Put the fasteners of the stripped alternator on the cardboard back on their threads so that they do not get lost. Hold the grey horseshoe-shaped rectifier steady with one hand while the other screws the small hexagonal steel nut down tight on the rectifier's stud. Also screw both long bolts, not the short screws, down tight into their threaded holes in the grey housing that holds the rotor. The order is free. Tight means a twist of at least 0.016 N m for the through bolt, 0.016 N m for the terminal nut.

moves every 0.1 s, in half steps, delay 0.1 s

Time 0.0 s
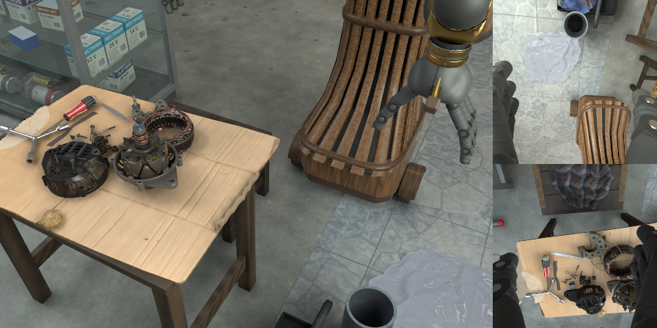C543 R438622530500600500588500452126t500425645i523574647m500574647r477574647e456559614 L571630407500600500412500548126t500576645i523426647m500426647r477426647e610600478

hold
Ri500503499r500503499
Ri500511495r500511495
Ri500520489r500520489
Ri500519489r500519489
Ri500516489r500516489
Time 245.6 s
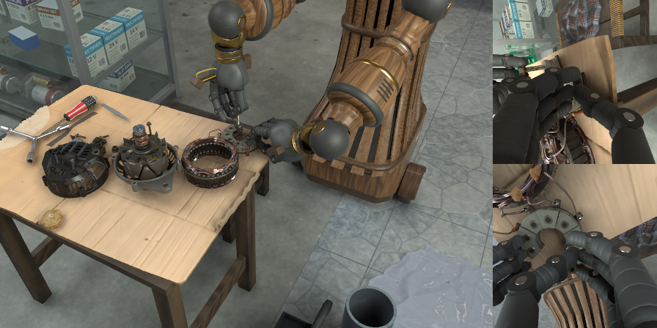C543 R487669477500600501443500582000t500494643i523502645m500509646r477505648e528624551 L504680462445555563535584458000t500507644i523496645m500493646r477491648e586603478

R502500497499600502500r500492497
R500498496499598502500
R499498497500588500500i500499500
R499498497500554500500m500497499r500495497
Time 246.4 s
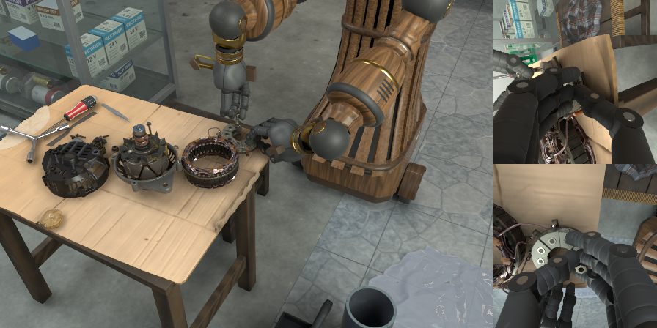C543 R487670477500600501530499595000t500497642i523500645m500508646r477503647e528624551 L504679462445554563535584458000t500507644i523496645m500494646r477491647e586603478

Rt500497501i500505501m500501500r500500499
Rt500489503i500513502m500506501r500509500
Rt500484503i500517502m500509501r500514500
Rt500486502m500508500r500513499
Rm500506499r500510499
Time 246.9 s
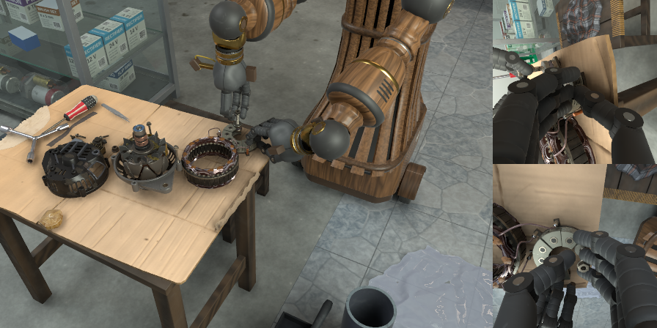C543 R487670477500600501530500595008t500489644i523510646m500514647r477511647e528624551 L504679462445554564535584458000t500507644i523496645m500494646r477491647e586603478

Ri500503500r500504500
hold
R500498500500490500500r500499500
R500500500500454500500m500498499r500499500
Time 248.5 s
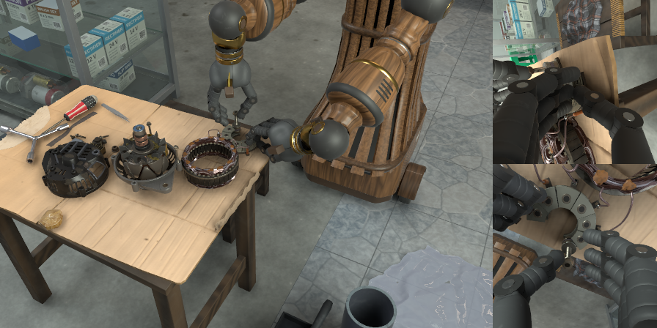C543 R487669477500600500402500482021t500479645i523518647m500518646r477518646e528623551 L504680463445554564535584458000t500507644i523496645m500492647r477491647e586602478

R497500501500400500500t500502500
R500500500500400500500
R500500500500402500500t500503499
R500500500500402500500
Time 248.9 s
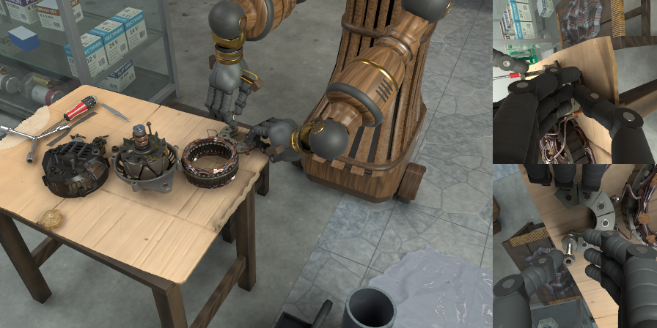C543 R487669477500600500441500419021t500479645i523518647m500518646r477518646e528624551 L504680463445554564535584458000t500507644i523496645m500492647r477491648e586602478

R498500499500402500500t500503499
R498500499500400500500 Lt500499500i500499501m500503499r500504498
R501498498500400500500 Lt500499500
R501498498500402500500t500503499 Lt500499500
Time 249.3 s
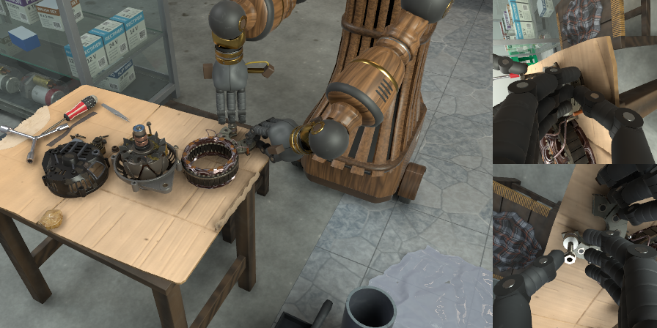C543 R487669477500600500513500401020t500480645i523518647m500518646r477518646e528624551 L504680463445554564535584458000t500507644i523496645m500492647r477491647e586602478

R500500500500402500500 Lt500499500
R500500500500402500500
R502500501500402500500
R503500499500400500500t500501500
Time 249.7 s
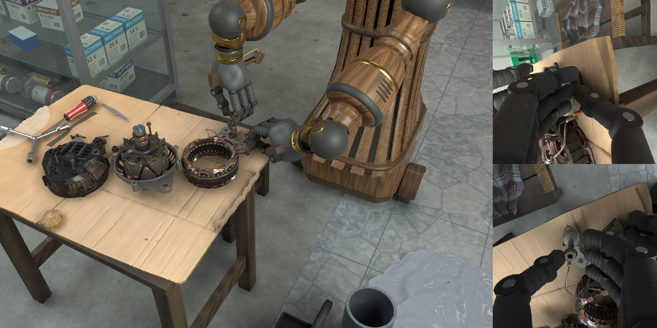C543 R487669477500600500578500437019t500481644i523518647m500518646r477518646e528624551 L504680463445554564535584458000t500507644i523495646m500492647r477490647e586602478

R500500500502400501500t500499500
R500500500502402501500
R500500500500402500500
R500500500500402500500
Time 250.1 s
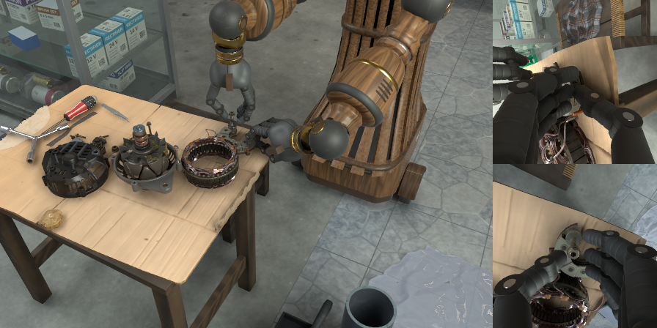C543 R487669477500600500600500509019t500481644i523518647m500518646r477518646e528624551 L504680463445554564535584458000t500507644i523495646m500492647r477490647e586602478

R499498502500402500500
R500498500500416500500
R500500500500456500500
R502500501500488500500
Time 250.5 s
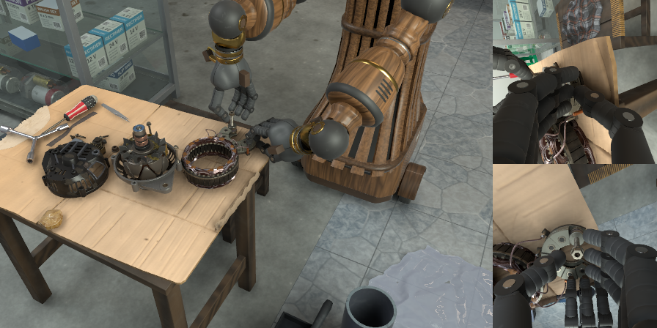C543 R487669477500600500570500572019t500481644i523518647m500518646r477518646e528624551 L504680463445554564535584458000t500507644i523495646m500492647r477490647e586602478

hold
R500500500
hold
hold
Rt500504500i500494499m500496500r500495500
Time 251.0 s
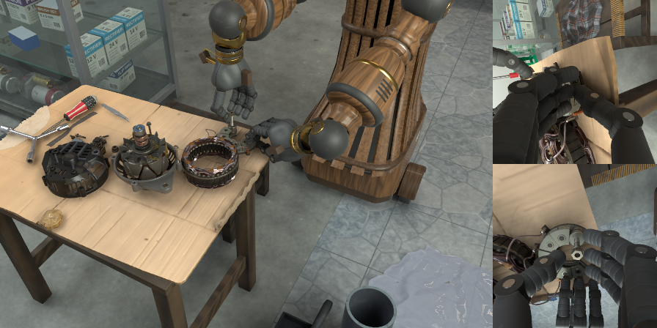C543 R487669477500600500566500575019t500481644i523518647m500518646r477518646e528624551 L504680463445554564535584458000t500507644i523495646m500492647r477490647e586602478

hold
Ri500495500m500496500r500495500
Rt500504500i500496500m500501500r500495500
Rt500504501i500496500m500501500r500495500
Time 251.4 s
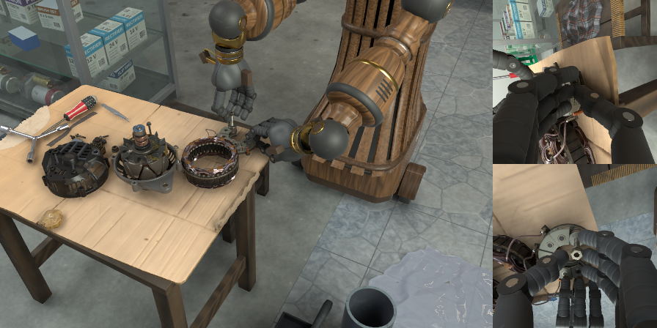C543 R487669477500600500566500575013t500484644i523512646m500516647r477513646e528624551 L504680463445554564535584458000t500507644i523495646m500492647r477490647e586602478

Ri500495500r500495500
Rt500504500i500495500r500495500
Rt500505500i500495500r500495500
Rt500505500r500496500
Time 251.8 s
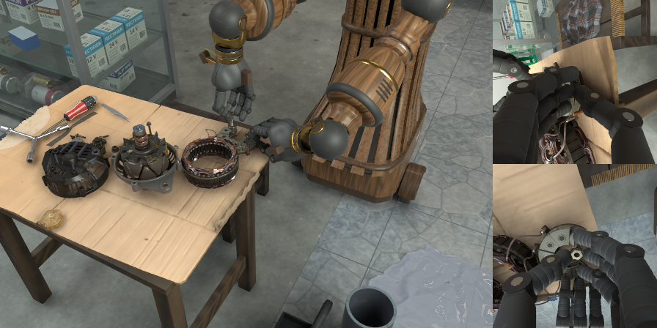C543 R487669477500600500566500575010t500488645i523507647m500517647r477508647e528624551 L504680463445554564535584458000t500507644i523495646m500492647r477490647e586602478

Rt500501500i500499500m500499500r500499500
Rt500503498i500499499m500497499r500499499
hold
R500500500500516500500t500504498i500498499m500496499r500498499
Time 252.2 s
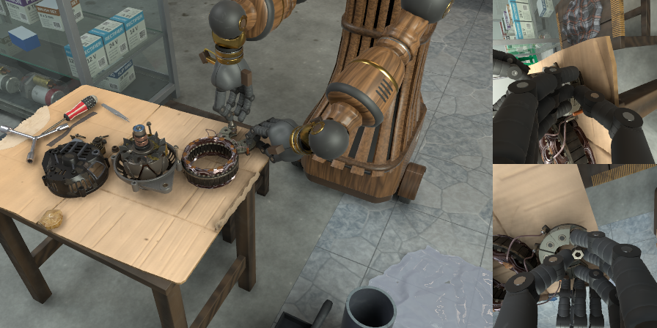C543 R487669477500600500566500575008t500490645i523504646m500516647r477505646e528624551 L504680463445554564535584458000t500507644i523495646m500492647r477490647e586602478

R500500500500556500500i500499500r500499500
R500498500500588500500
R502498501500598500500
R502500501500598500500t500505498i500499499m500497499r500499499 Lt500499499
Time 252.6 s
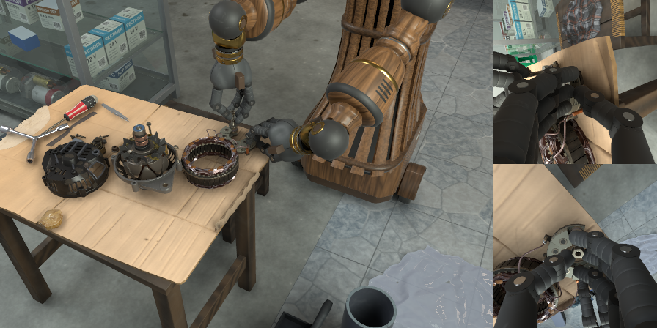C543 R487669477500600500593500536006t500491644i523503646m500515646r477504646e528624551 L504680463445554564535584458000t500507644i523495646m500492647r477490647e586602478

R500500500501598498500t500505498i500498499m500497499r500498499
R500500500500598500500t500506498m500497499
R500500500500598500500i500498500m500496499r500498500 Lr500505499
R500500500500598500500t500504498m500497499
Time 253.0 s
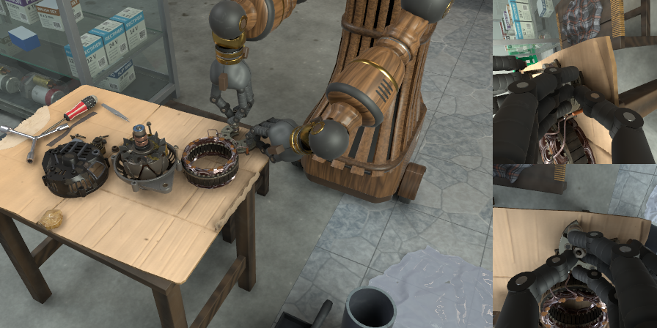C543 R488669477500600500593500463000t500495643i523502645m500513646r477502645e528624551 L504680463445554564535584458000t500507644i523495646m500492647r477490647e586602478

R500500500500600500500t500504499i500498500m500498500
R500500500500600500500m500498500r500498500
R500500500500598500500t500503499
R500500500500598500500t500502499m500498499
